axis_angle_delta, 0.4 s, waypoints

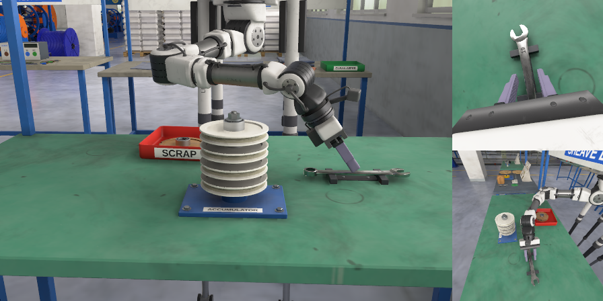R 712 287 41, -6 57 -82, 100 9 0, 40. Base. Camera 1656 139 358, -94 -13 -30, -14 99 -1

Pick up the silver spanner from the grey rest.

position: -0.1 0.3 -2.0; rotation: -0.06 -0.05 1.00 0.5
base: 0.0 0.0 0.0
